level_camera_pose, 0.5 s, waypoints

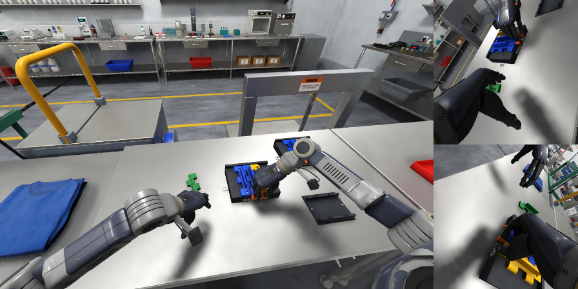R 177 566 378, -2 100 7, -98 0 -21, 7, tips 22 30 124, 20 61 124, 6 44 74, -10 40 66, -22 39 60. L -64 525 257, 0 100 0, -56 0 -83, 96, tips 15 12 123, 21 -106 124, 4 -106 125, -13 -107 122, -28 -104 102. Base. Camera 620, 0 64 77, 100 0 0
R544642345498600507402500479007t500500500i500500500m500500500r500500500l500500500 L484631314500600500444500417096t500500500i500500500m500500500r500500500l500500500 B500500500

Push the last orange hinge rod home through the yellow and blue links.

R548629339498600507402500479010t495498500i497502501
